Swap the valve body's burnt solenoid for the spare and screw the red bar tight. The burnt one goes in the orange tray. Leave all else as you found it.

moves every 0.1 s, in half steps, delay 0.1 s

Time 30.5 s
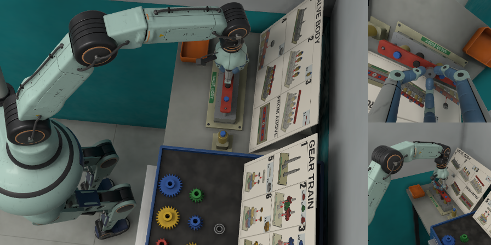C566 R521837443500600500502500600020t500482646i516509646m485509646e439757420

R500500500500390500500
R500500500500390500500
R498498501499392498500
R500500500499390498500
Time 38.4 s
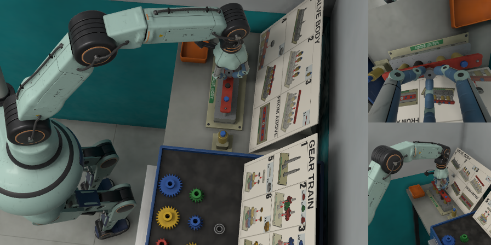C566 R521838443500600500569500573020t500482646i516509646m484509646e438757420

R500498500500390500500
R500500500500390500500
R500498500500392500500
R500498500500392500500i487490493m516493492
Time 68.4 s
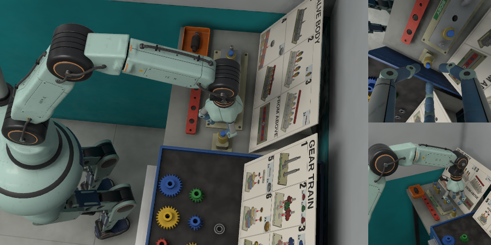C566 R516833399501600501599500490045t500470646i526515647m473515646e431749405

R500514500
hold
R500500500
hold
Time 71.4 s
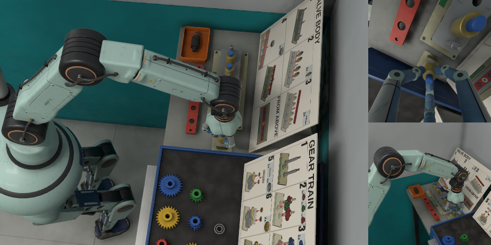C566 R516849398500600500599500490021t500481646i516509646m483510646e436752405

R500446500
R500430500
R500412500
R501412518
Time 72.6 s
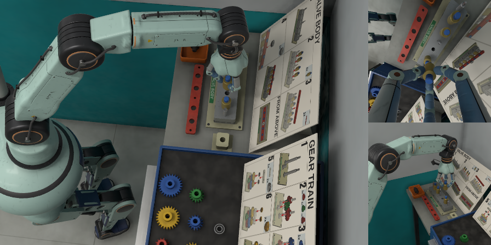C566 R519822430500600500599500490021t500481646i516509646m483510646e434752415

R502558515
R499556503
R500548500
R500532500
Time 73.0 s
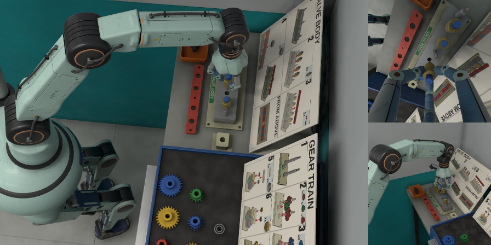C566 R520833435500600500599500490021t500481646i516509646m483510646e436754417

hold
R499502498
hold
hold
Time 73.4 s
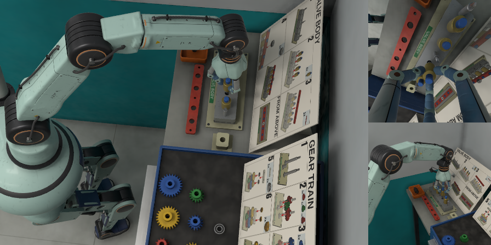C566 R520838435500600500599500490021t500481646i516509646m483510646e437755417

R500498500
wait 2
R500502500m522485485
R500506500
R500508500
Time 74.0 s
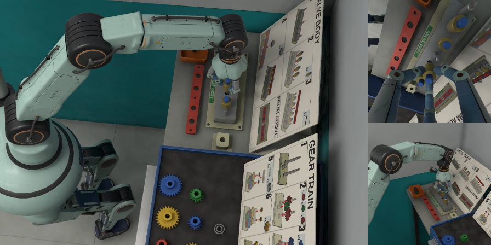C566 R520838435500600500599500490021t500481646i516509646m483509646e437755417

R500510500
R500510500
R500510500
R500510500
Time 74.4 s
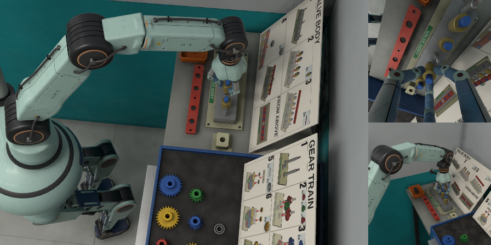C566 R520840435500600500599500490021t500481646i516509646m483509646e437755417

R500510500
R500510500
R500510500
R500508500
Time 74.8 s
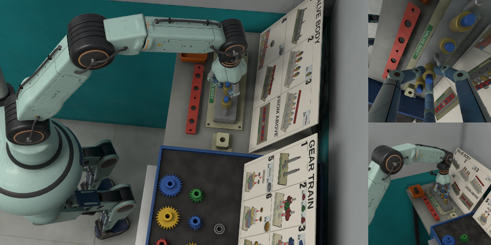C566 R520843435500600500599500490021t500481646i515509646m483509646e438756417

R500508500
R500510500
R500510500
R500508500i479487486
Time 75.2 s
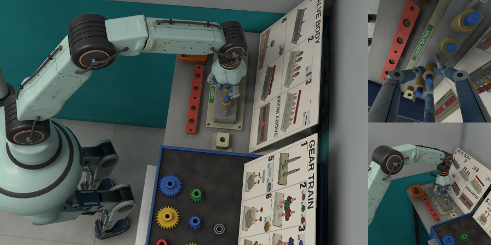C566 R520845435500600500599500490021t500481646i515509646m483509646e438756417

hold
R500500500
hold
R500500500
hold
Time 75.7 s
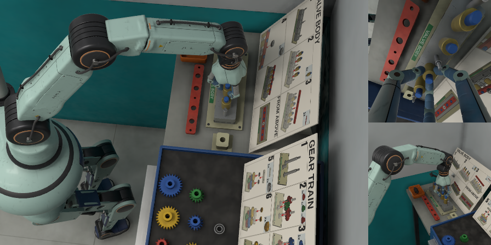C566 R520845435500600500599500490021t500481646i516509646m483509646e438756417

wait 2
Rt500517491i481488488m520487487
Rt500508497i491494496m510494496
R497500499t500499500i501500500m499500500
Rt500497500i502501500m498501500
Rt500496500i503502500m496502500
Rt500493500i506504500m494503500
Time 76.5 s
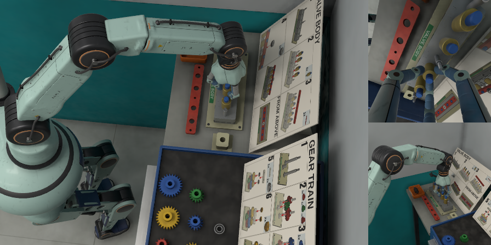C566 R520845435500600500599500490025t500479647i518510647m481511646e438756417

Rt500495500i507504500
Ri504503500m497502500
hold
R500490500
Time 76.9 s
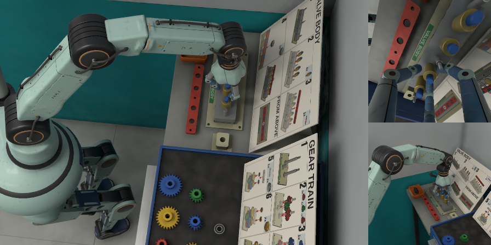C566 R519845435500600500599500490038t500473646i524514646m476513646e438756417

R500474500
R498454501
R495436499
R469448497
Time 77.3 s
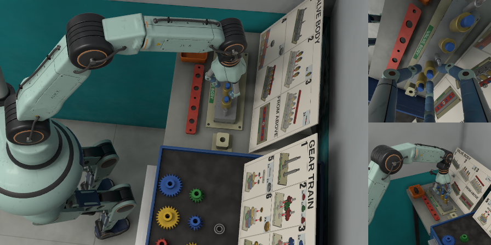C566 R519840435500600500599500490038t500473646i524514647m476514646e437755417

R437472494
R418502494498498501500
R414524494
R433546495
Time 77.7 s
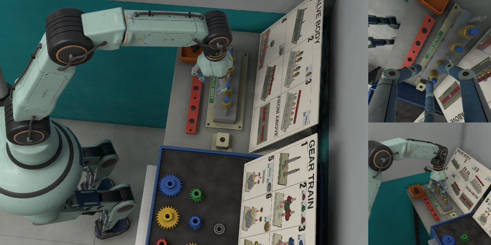C566 R508833434500600500600500490038t500473646i524514647m476514646e425747415

R459562496
R483558498
R496544500
R500522500
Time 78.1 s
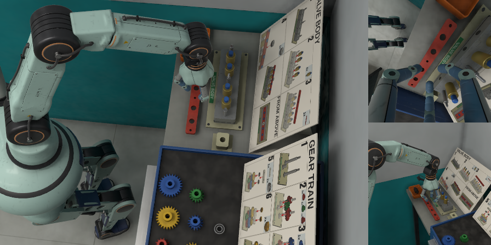C566 R497845433500600500600500491039t500473646i524514647m476514646e421744415

R497508499
hold
R500500500
hold
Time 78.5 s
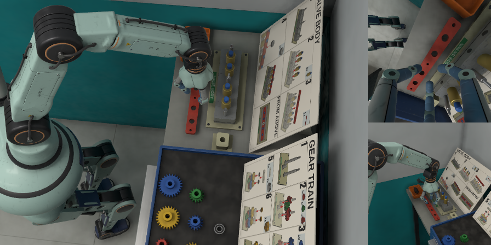C566 R497848433500600500600500491039t500473646i524514647m476514646e422745415

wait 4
R503500501
hold
hold
hold
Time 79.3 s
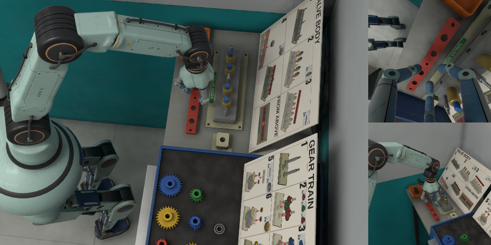C566 R497848433500600500600500491039t500473646i524514647m476514646e422745415

R500516500500502500500t500491500i507504500m493504500
R501534502i508504500
R502540503502502499500
R501536502
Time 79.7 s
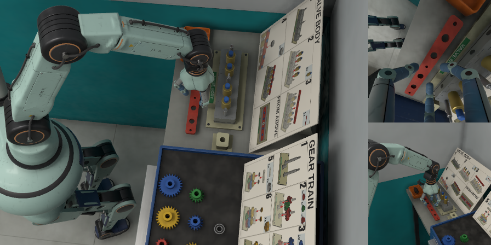C566 R497853433500600500599500490052t500465646i529517647m471517646e424746416

R500530500
R500524500
R500514500
hold
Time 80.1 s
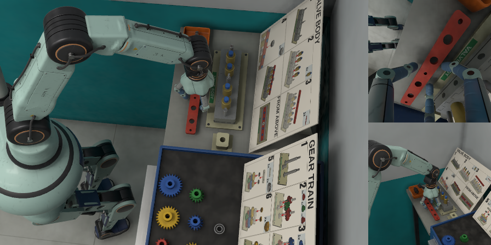C566 R498859433500600500599500489056t500464646i531518647m469518646e426748416

hold
Rt500506500i495497500m505497500
Rt500512500i490494500m510494500
Rt500512500i490494500m510494500
Rt500506500i489494500m510494500
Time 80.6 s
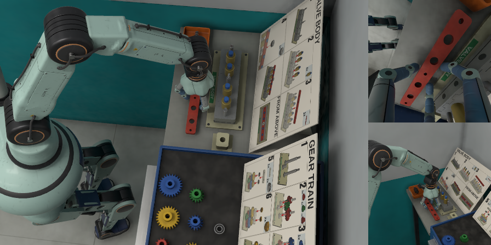C566 R497859433500600500599500489046t500470647i528516647m473516647e427748416

Rt500503498i498498498m502498498
Rt500508496i494494496m506494496
Rt500513494i491491493m510491493
Ri491491495
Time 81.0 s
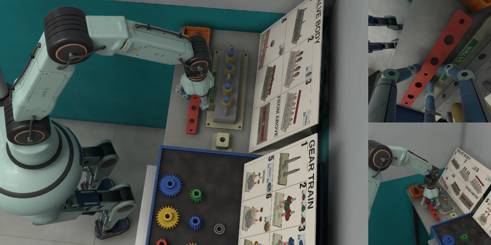C566 R498859433500600500599500489037t500472647i521514646m479514646e427748416

Rt500515495i491491496m509491496
Rt500514495i491493496m509492496
Rm508492496
Ri493492496
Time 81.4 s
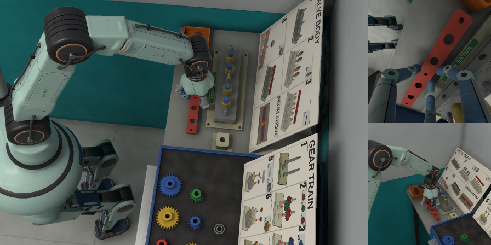C566 R497859433500600500599500489030t500472646i517513644m484513644e427748416

hold
hold
R500484500
R500464500
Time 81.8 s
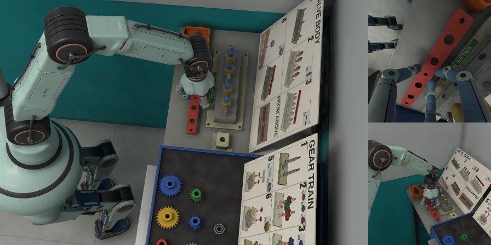C566 R497859433500600500599500489028t500472646i514513643m486513644e427748416

R500440500
R500420500
R509410504498498501500
R527416510
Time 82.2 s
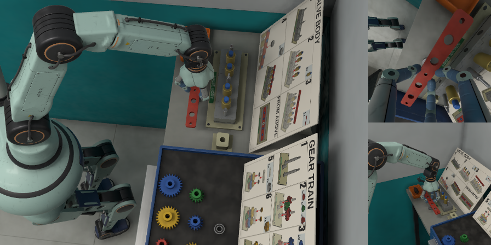C566 R498844433500600500599500489028t500472646i514513643m486513644e421745415

R557442523
R580474531
R585496532
R577506530
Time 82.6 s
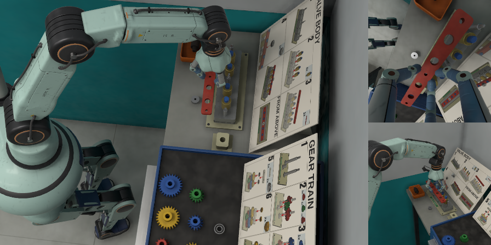C566 R511834438500600500599500490028t500472646i514513643m486513644e427748417

R557506523
R537502516
R518500508
hold
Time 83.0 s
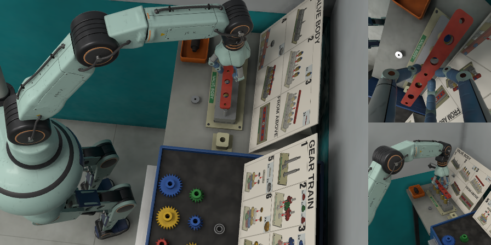C566 R522835443500600499599500490028t500472646i514513643m486513643e439757420

hold
hold
hold
R500502500500500504500
R502506499500502509500
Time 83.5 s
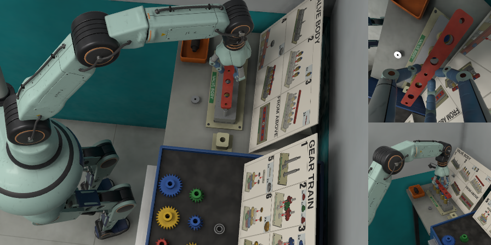C566 R523835443500600500599500490028t500472646i514513643m486513643e440758420

R503510501501502513500
R501510502500502516500
R500512500
R502510499
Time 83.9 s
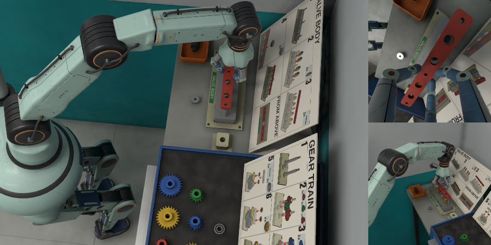C566 R523837443491600500599509489028t500472646i514513643m486513643e445763421

R500508500
R500508500
R500510500
R500510500
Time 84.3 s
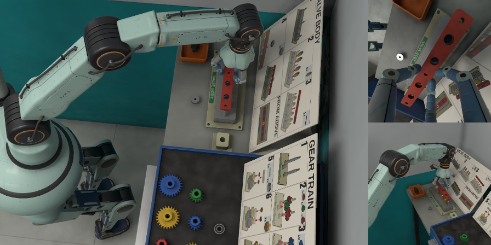C566 R523839443490599500599510488028t500472646i514513643m486513643e446764421

R500510500
R500508500
R500508500
R499510498
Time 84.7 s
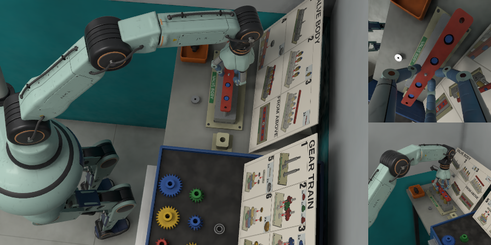C566 R523841443490599500599510489028t500472646i514513643m486513643e446764421

R500510500
R500508500
hold
hold
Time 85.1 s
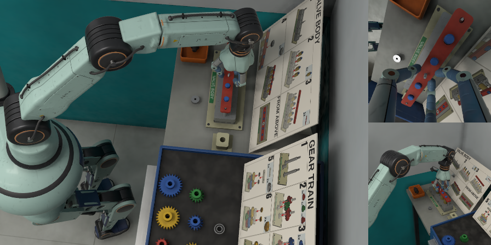C566 R523843443490599500599510489027t500472646i514513643m487513643e446764421

Rt500510497i497495498m503495498
Rt500503499i499499499m501498499
Rt500499500i501501500m499501500
Rt500497499i503501500m497501500
R500502500t500495500i507503501m493503501
Rt500491500i515505503m484505503
Rt500494500i514504503m485504503
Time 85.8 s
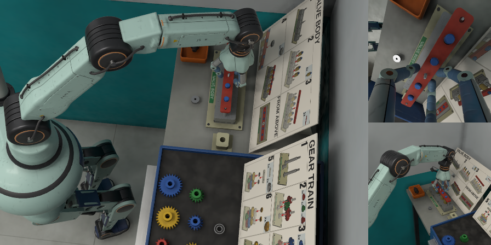C566 R523843443490599500599510488034t500469646i516515643m484515643e446764421

Rt500498500m489502502
R500496500
R497482499500500496500i502500501
R494464497501498490500
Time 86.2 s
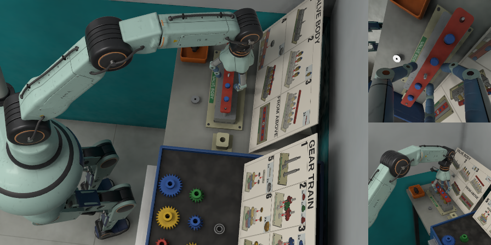C566 R523843443490599500599510489055t500463646i529518646m470518646e446764421

R480450493501498486500i501500500
R460450486500498484500
R433472476
R412500467
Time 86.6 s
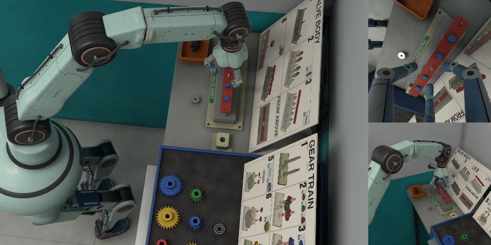C566 R518834441499600500599501490055t500464646i531518646m470518646e436755419

R411522465
R418538469
R444558479
R471570489
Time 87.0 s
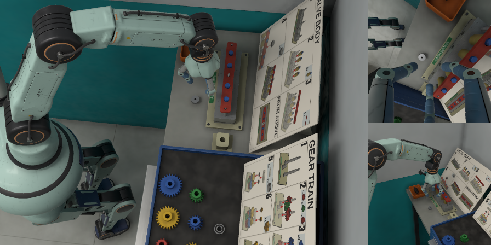C566 R500838434501600500600499490056t500464646i531518646m470518646e420744415

R491560496
R497540499
R500520500
R500506500
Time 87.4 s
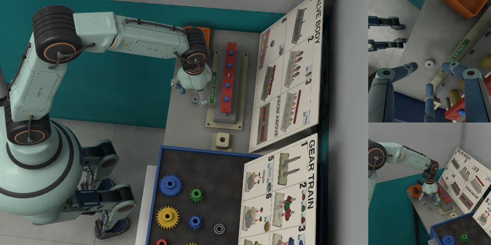C566 R496850433500600500599500490056t500464646i531518646m469518646e421745415

hold
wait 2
R501514502t500505500i495496500m505497500
R499530503i492495500m508495500
R499536503t500505500i497498500m503498500
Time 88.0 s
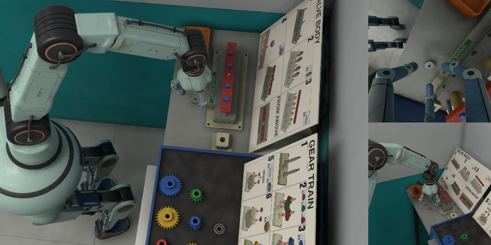C566 R496852433500600500599500490054t500465646i530518646m470518646e422745415

R500534500t500505500i496498500m503498500
R500530500t500505500i498498500m502499500
R500524500t500502499i497498499m503498499
R500512500t500505498i492495497m508495497
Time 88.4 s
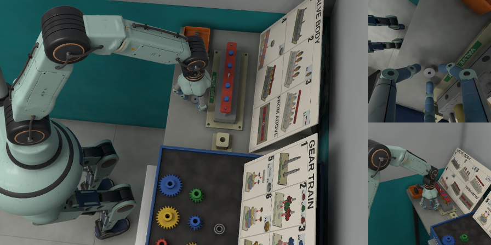C566 R495860433500600500599500490040t500472646i524514646m475514646e426747416

Rt500502500i498499500m501499500
Rt500506499i494497498m505497498
Rt500497501i503502502m497502502
Rt500502501i499499502m501499502
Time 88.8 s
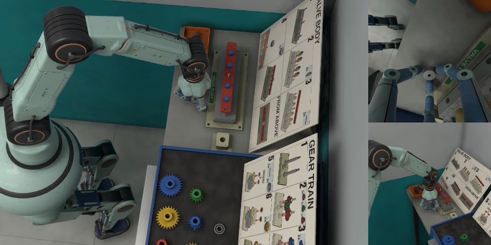C566 R495861433500600500599500490031t500476646i520511645m480512645e426748416

Rt500502501i499500502
Ri497498501m503498501
Rt500504500i495497500m505498500
Rt500504500i495497500m505497500
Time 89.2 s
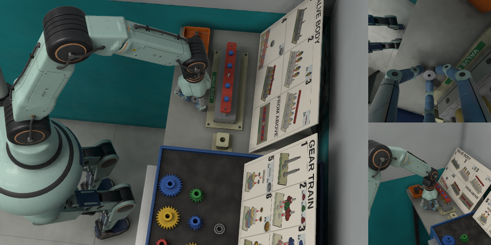C566 R495861433500600500599500490028t500478646i519511647m480511647e426748416

Rt500504501i495497500m505497500
Rt500501500i498499499m502499499
Rt500505497i492495495m508495495
Rt500510495i486492492m514492492
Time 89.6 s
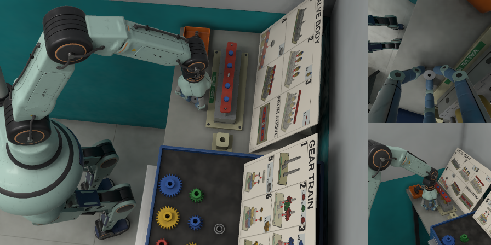C566 R495861433500600500599500490022t500481647i516509648m483510648e426748416

Rt500513493i483490490m517490490
Ri484491491m516491491
Rt500512494
hold
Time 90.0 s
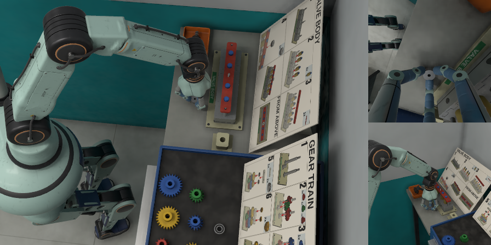C566 R495861433500600500599500490019t500482646i515508646m484509646e426748416

hold
R500482500
R500460500500498500500
R500440500500478500500
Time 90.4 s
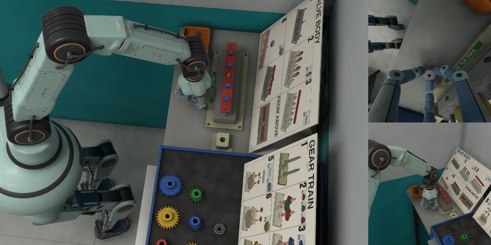C566 R495858433500600500600500490019t500482646i515508646m484509646e426747416

R500430500500454500500
R500424500500426500500
R504426502498408501500
R515434505498400501500
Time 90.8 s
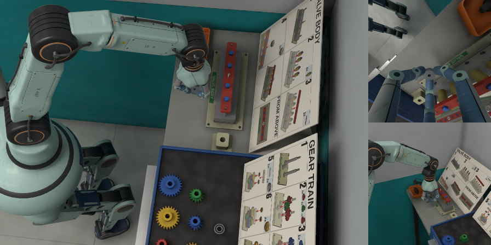C566 R496843433500600500595499532019t500482646i515508646m484509646e419744415

R523446508500398500500
R526462508500396500500
R524476509498396501500
R528486512498396501500
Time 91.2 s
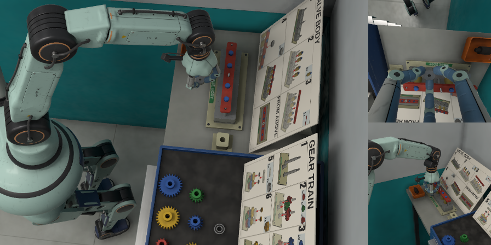C566 R500832435500600500545500590019t500482646i515508646m484509646e419743414

R533492513500396500500
R536496514500396500500
R538498515500396500500
R541498516500396500500
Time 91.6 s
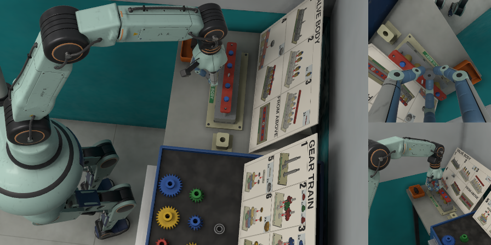C566 R508831438500600500468500595019t500482646i515508646m484509646e425747416

R541498516502398499500
R538500515502400499500
R536500514499402498500
R529504511499418498500
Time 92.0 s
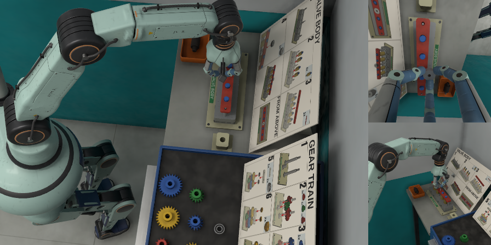C566 R516830441499600500411499546019t500482646i515508646m484509646e433752418

R520510507500436500500
R511518503500452500500
R506522503502464499500
R504516502502482499500
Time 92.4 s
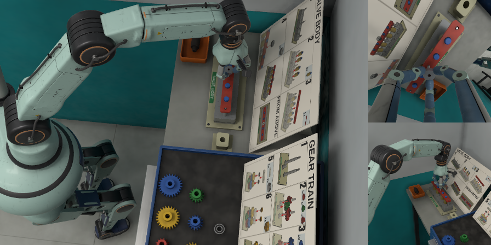C566 R520833442499600500400499501019t500482646i515508646m484509646e437756420

hold
R500500500499500498500
hold
hold
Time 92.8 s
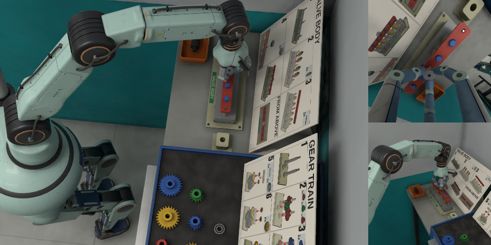C566 R521835443500600500400500496019t500482646i515508646m484509646e438756420

R500502500
R500506500
R499510498
R499510498
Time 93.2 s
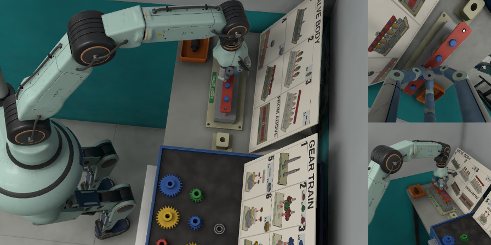C566 R521836443500600500400500497019t500482646i515508646m484509646e438756420

R500508500
R500506500
R500506500
R500508500
